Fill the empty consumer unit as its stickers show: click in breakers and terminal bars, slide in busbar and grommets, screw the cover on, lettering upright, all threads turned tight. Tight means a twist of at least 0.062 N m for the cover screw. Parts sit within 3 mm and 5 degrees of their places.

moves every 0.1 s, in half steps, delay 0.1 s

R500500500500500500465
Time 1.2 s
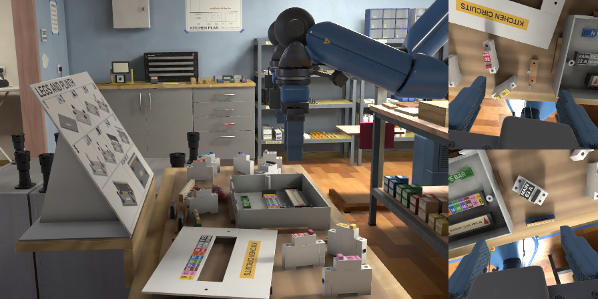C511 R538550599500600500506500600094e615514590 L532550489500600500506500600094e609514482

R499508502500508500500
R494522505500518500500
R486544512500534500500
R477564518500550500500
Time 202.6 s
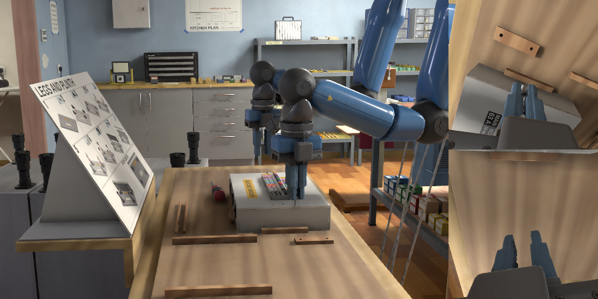C511 R526578612500600500405500467022e601540632 L536578508500600500406500466007e611541525

R505502444498420499500 L488488523500422503500
R505500444498420499500 L488488523500422503500
R502502444500420500500 L489488522500424503500
R502502444499420502500 L488490523502426504500
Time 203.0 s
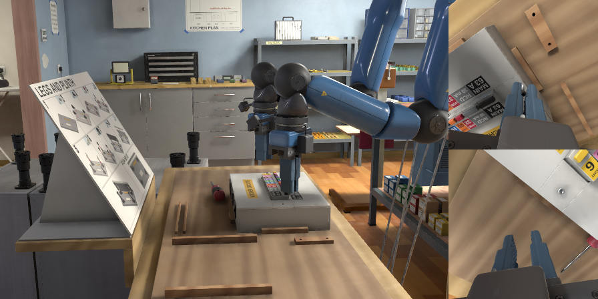C511 R527578599500600500442500418022e599539628 L533575513498600500441499419007e610541526

R504502445499420502500 L487494520503430502500
R504500445500422500500 L492512514502450497500
R504502448500428500500 L498528509502474494500
R503502460500442500500 L500522503501488496500
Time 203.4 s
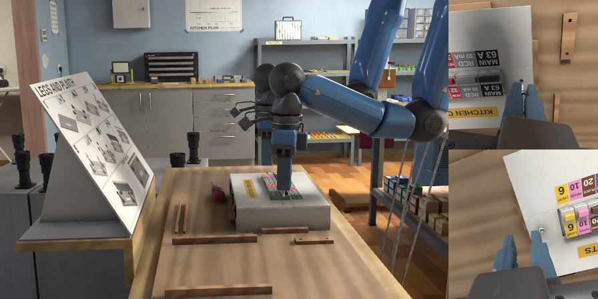C511 R528578587500600500499500400022e597538624 L531576517499600500482500402007e608541527

R500500473500460500500
R501500486498480499500
hold
hold
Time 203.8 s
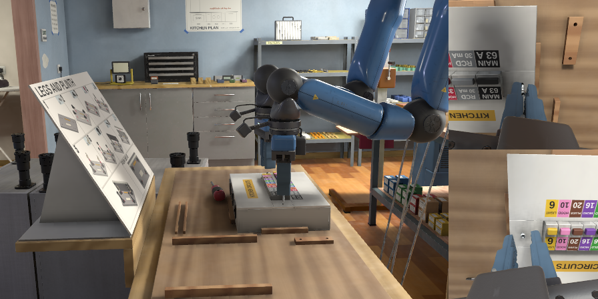C511 R528579582500600500525500403022e595537621 L531578517500600500485500401007e608540527

hold
hold
L500502500
L499506502
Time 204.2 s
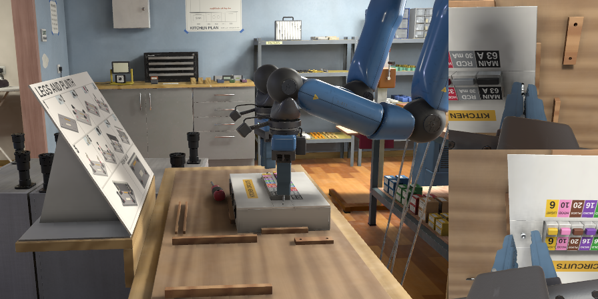C511 R528579582500600500524500403022e595537621 L531578517500600500485500401007e608541527

L500510503
L500510503499500502500
L500510500
L501510498
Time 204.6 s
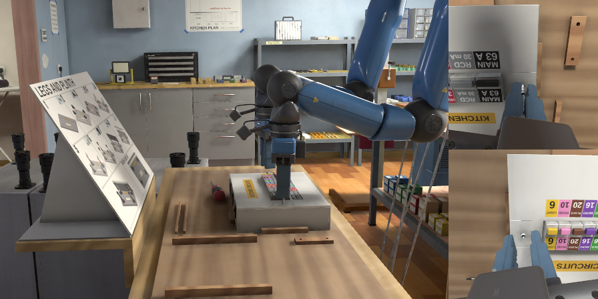C511 R528579582500600500524500403022e595537621 L531580517500600500485500401007e608541527

L501508498
L501510498
L500510500
L500510500
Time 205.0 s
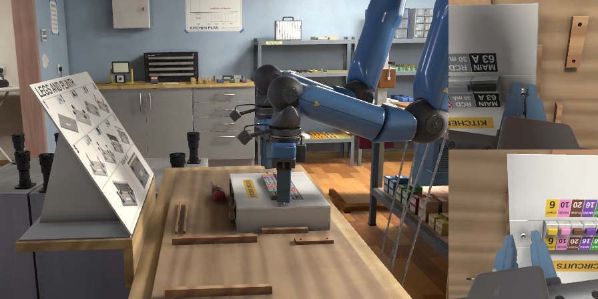C511 R528579582500600500524500403022e595537621 L531583517499600500485500401007e609541527

L500508500
hold
hold
R500510500 L502502501501500498500
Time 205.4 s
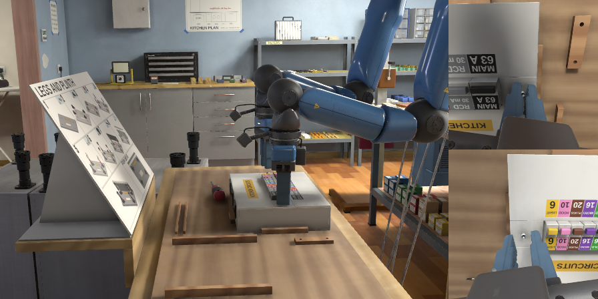C511 R528579582500600500524500403022e595537621 L531584517499600500485500401007e609541527

R497518500502498501500
R497520500
R500516500
R500510500
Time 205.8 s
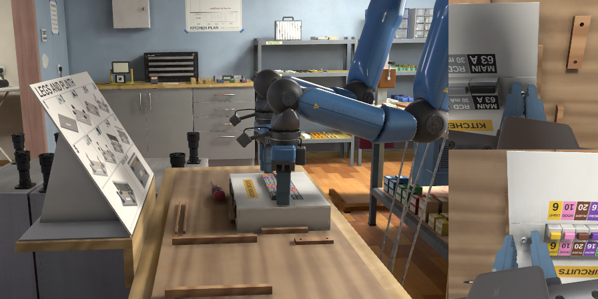C511 R528583582500600501525501403022e596537621 L531584517500600500485500401007e609541527

hold
hold
R502498501500500500478
hold
R500500500
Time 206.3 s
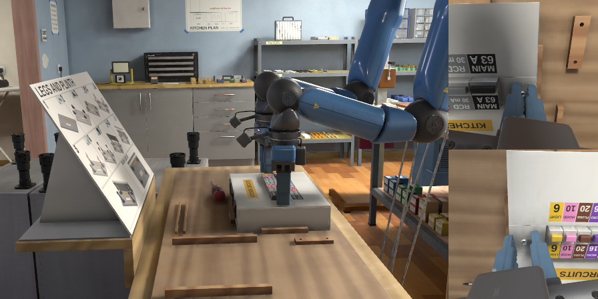C511 R528583582500600500525501403022e596537621 L531584517500600500485500401007e609541527

hold
hold
hold
hold
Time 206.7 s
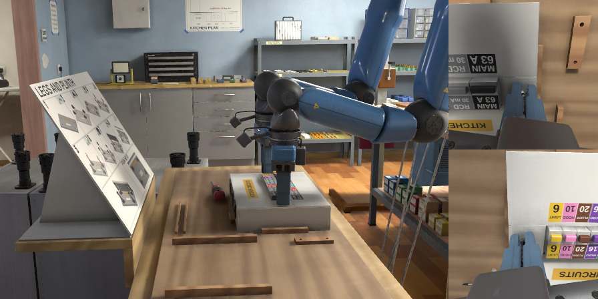C511 R528583582500600500525500403007e596537621 L531584517500600500485500401007e609541527

hold
R500500500500530500500 L502502501501530498500
R500502500500562500500 L502502501501562498500
R500502500499586502500 L502502501500586500500
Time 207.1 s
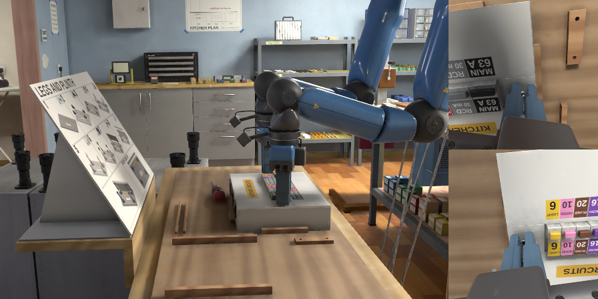C511 R528583582500600500509500400007e596537621 L531584517500600500469500405007e609541527

R500502500499604502500 L502502501500604500500
R500502500500610500500 L502502501500612500500
R500502500500612500500 L502502501500614500500
R500502500499614502500 L502502501501614498500
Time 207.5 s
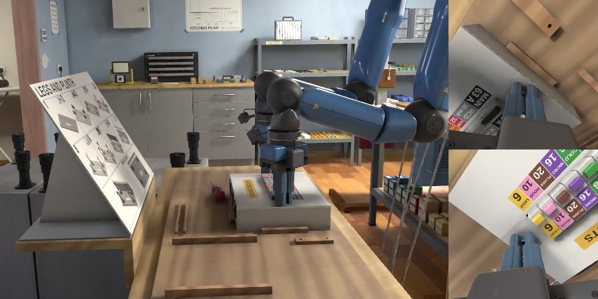C511 R528583582500600500436500423007e596537621 L531584517500600500411500454007e609541527

R500502500499612502500 L503502502501614498500
R500502500500612500500 L503502502500614500500
R500502500500614500500 L503502502500614500500
R500502500499614502500 L503502502501614498500
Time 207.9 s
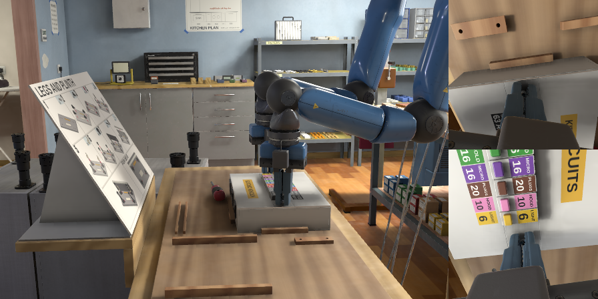C511 R528583582500600501400500499007e596537621 L531584517500600500408500538007e609541527

R500502500499612502500 L503502502501614498500
R500502500499612502500 L504502501500614500500
R500502500499614502500 L504502501500614500500
R500502500499614502500 L504502501500614497500
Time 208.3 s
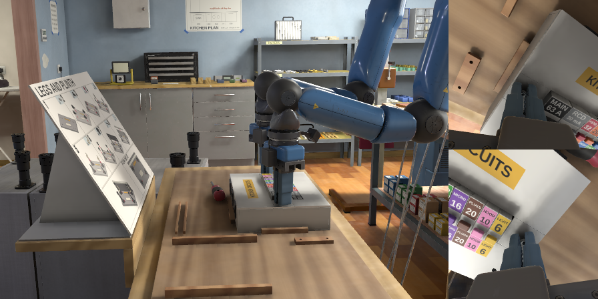C511 R528583582499600501435499576007e596537621 L531584517499600500469500595007e609541527

R500502500500612500500 L504502501500614497500
R500502500500612500500 L504502501500614500500
R500502500499614502500 L504502501500614500500
R500502500499614502500 L504502501500614497500
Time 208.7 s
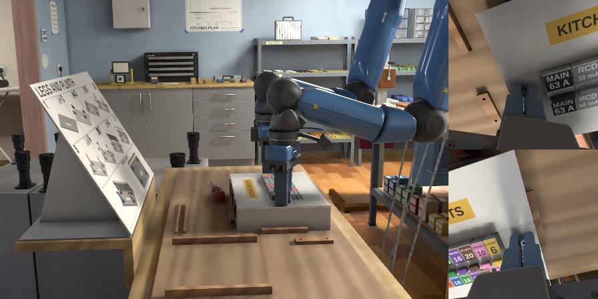C511 R528583582500600501515499599007e596537621 L531584517499600500553500585007e609541527

R500502500499612502500 L504502501498614499500
R500502500499612502500 L503502500500614500500
R500502500499614502500 L504502498501614498500
R500502500499614502500 L504502498500614500500
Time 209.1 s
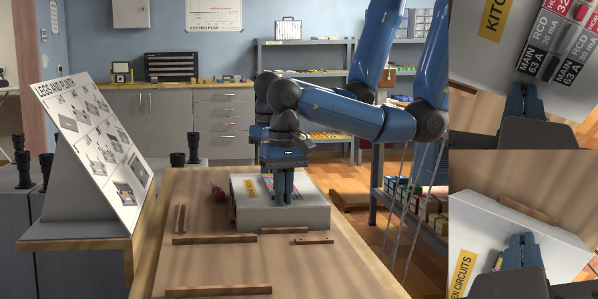C511 R528583582500600500585500552007e596537621 L531584517500600500599500515007e609541527

R500502500499612502500 L503502500498614499500
R500502500500612500500 L503502500498614499500
R500502500500610500500 L503502500500610500500
R500502500499594502500 L503502500501594498500
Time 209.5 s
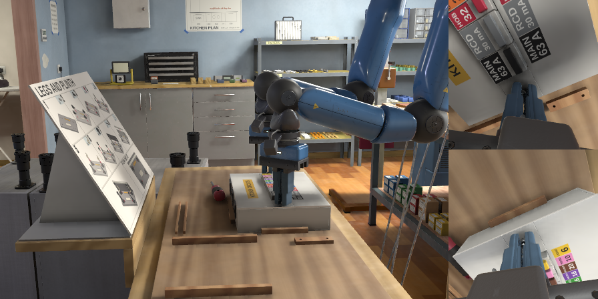C511 R528583582500600500595500469007e596537621 L531584517500600500575500434007e609541527

R500502500499572502515 L503502500501574498515
R500502500500544500500 L503502500500546500500
R500502500500518500500 L503502500500520500500
L500500500
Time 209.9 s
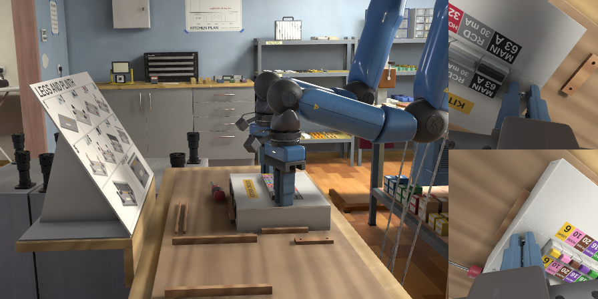C511 R528583582500600500571500430014e596537621 L531584517500600500538500407021e609541527

R500500500500500500500
hold
hold
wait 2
R500500500500472500500 L500500500500470500500
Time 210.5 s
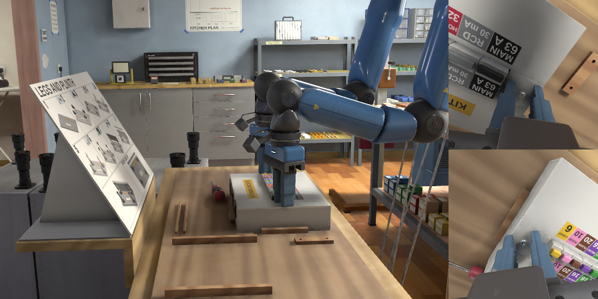C511 R528584582500600500571500429022e596537621 L531584517500600500537500407022e609541527

R500500500500440500500 L500500500500438500500
R500500500500414500500 L500500500500414500500
R500500500500396500500 L500500500500396500500
R500500500500388500500 L500500500498388499500
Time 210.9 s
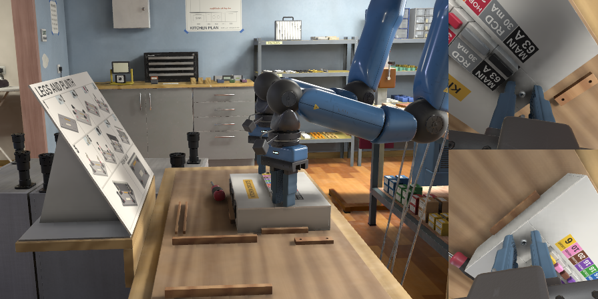C511 R528584582500600500593500463022e596537621 L531584517500600500571500430022e609541527

R502500501500386500500 L502498501498388499500
R502498501500386500500 L500498500500388500500
R500498500502388501500 L500500500500388500500
R500500500502386501500 L500500500500386500500
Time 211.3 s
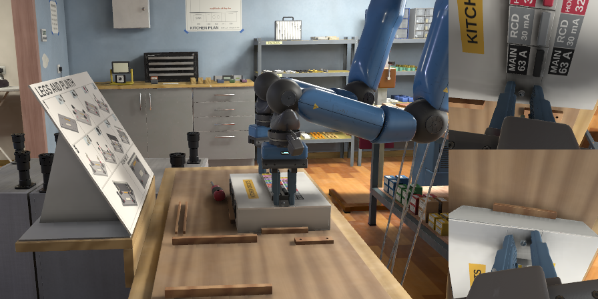C511 R528584582500600500588501547022e596538622 L531584517500600500600500508022e609541527

R500500500501386498500 L500500500500386500500
R500500500501386498500 L500500500500386500500
R500500500500388500500 L500500500500386500500
R500500500500388500500 L500498500500386500500
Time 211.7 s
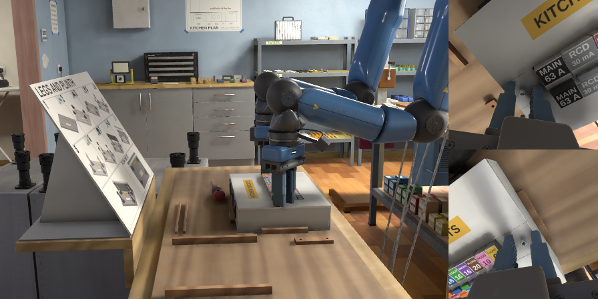C511 R528584582500600500521500598022e596537621 L531584517500600500558500582022e609541527

R500498500500386500500 L502498501500386500500
R500498500500386500500 L500500500500388500500
R502500501502386501500 L500500500500388500500
R500500500502386501500 L500500500500386500500
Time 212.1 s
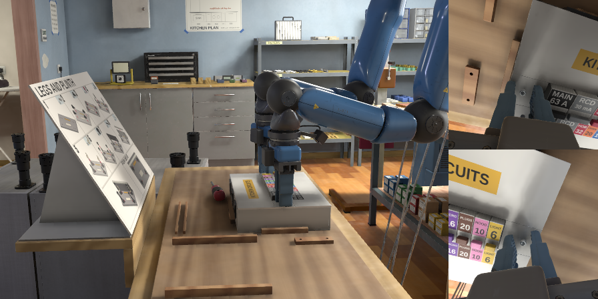C511 R527584582500600500439500579022e596537622 L531584517500600500475500597022e609541527

R501500498501386498500 L500500500500386500500
R500498500501388498500 L500500500500386500500
R500500500500388500500 L500498500500386500500
R500500500500386500500 L502498501500386500500
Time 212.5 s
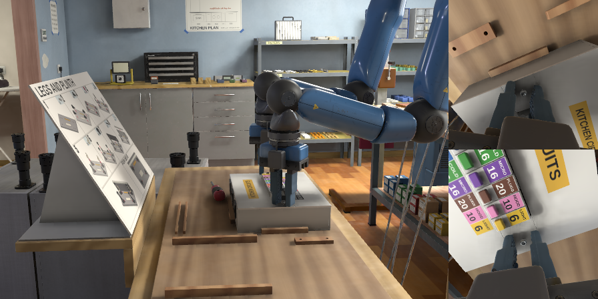C511 R528584582500600500400500504022e596537621 L531584517500600500410500543022e609541527

R502500501500386500500 L502500501500388500500
R502498501500386500500 L501500498500388500500
R500500500500386500500 L501500498500386500500
R500500500500386500500 L500498500500386500500
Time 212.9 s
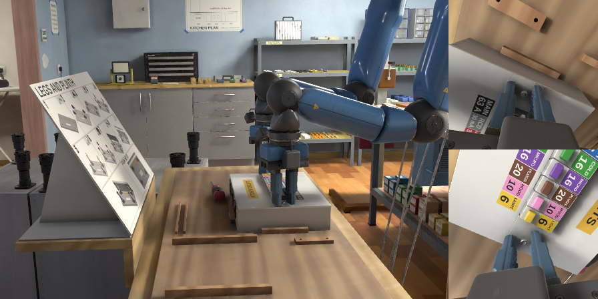C511 R528584582500600500433500426022e596537622 L531584517500600500409500459022e609541527

R500500500502390501478 L500498500500390500478
R500500500502406501500 L500500500500406500500
R500498500500428500500 L500500500500428500500
R500498500500460500500 L500500500500460500500
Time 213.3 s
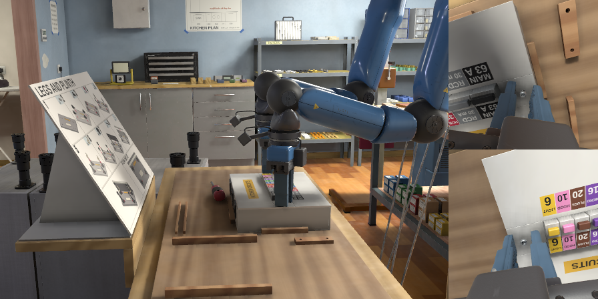C511 R528584582499600500507501400022e596537621 L531584517500600500467500406014e609541527

hold
L500500500500498500500
hold
hold
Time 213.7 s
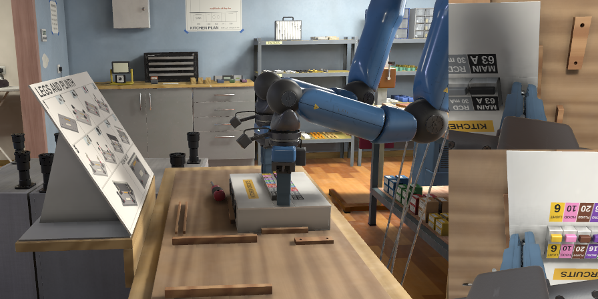C511 R528584582499600500525500403007e596537621 L531584517500600500485500401007e609541527

R502500501500504500500 L500500500500506500500
R502500501500528500500 L500500500500530500500
R502500501500558500500 L500500500500558500500
R500500500500586500500 L500500500500584500500
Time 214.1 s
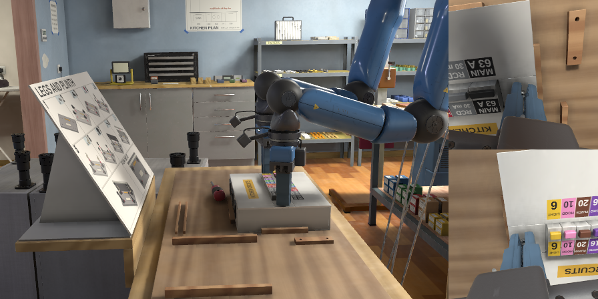C511 R528584582499600500509500400007e596537621 L531584517500600500469500405007e609541527

R500500500498604499500 L502500501500602500500
R500500500498610499500 L502500501500612500500
R500500500500612500500 L500500503500614500500
R500500500500612500500 L500500503500612500500
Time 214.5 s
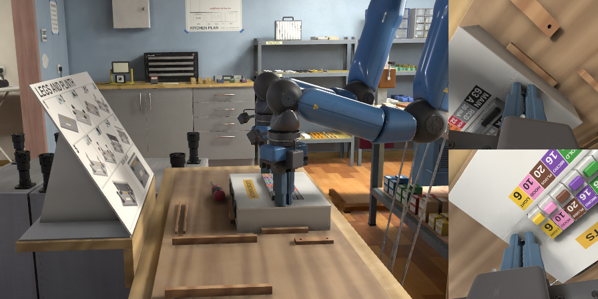C511 R528584582500600500436500423007e596537621 L531584517500600500411500455007e609541527

R500500500499614502500 L502500504500612500500
R500500500499614502500 L503500502500612500500
R500500500500612500500 L503500502501614498500
R500500500500612500500 L503500502501614498500
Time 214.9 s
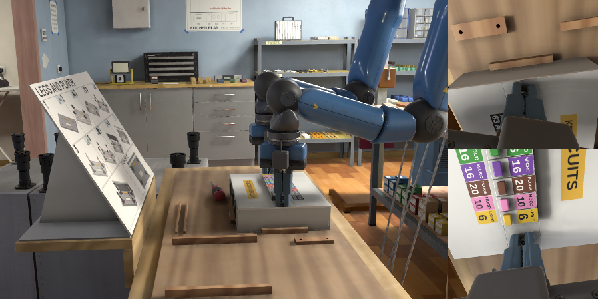C511 R528584582500600500400500500007e596537621 L531584517500600499408500538007e609541527

R500500500499612502500 L505500504501612498500
R500500500499614502500 L505500504501614498500
R500500500499614502500 L506500502501614498500
R500500500499612502500 L506500502501612498500
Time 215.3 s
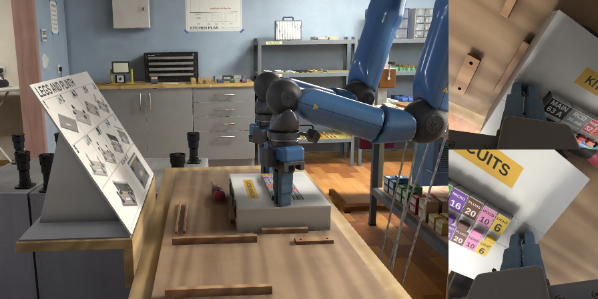C511 R528584582500600500435500576007e596537621 L531584517500600500470500595007e609541527

R500500500500612500500 L506498502501612498500
R499500502500612500500 L504500501500612497500
R499500502499612502500 L506500499500612497500
R499500502499614502500 L506500499500614500500
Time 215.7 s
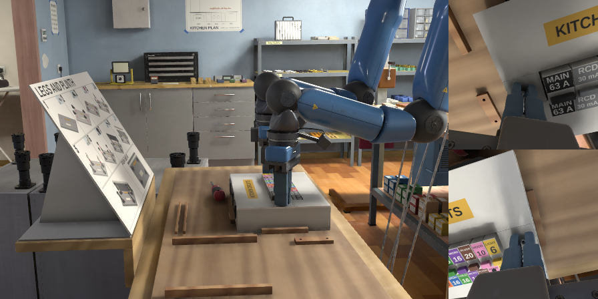C511 R528584582500600500515500599007e596537621 L531584517500600500553500585007e609541527

R499500502502614501500 L506500499500614500500
R499500502502612501500 L504500498500614500500
R499500502500612500500 L504500498498612499500
R499500502499614502500 L504500498498612499500
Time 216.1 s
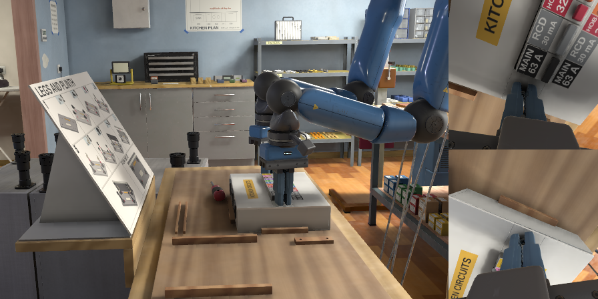C511 R528584582500600500585500552007e596537621 L531584518500600501599500514007e609541527

R499500502502614501500 L504500498500612500500
R499500502502612501500 L502500497500612500500
R499500502500610500500 L502500497500610500500
R499500502500594500500 L501500498500594500500
